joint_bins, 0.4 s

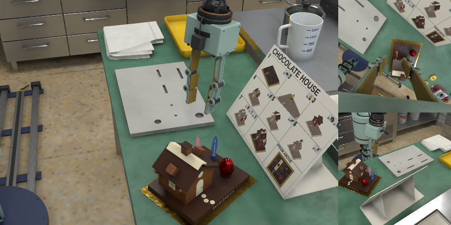R joints 22 43 82 -8 60 -49, 813 -350 235, -12 -7 -99, 53 -85 0, 59. Torso joints 149. Camera 512 -1253 909, 18 78 -61, 97 -23 0

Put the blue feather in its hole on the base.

done
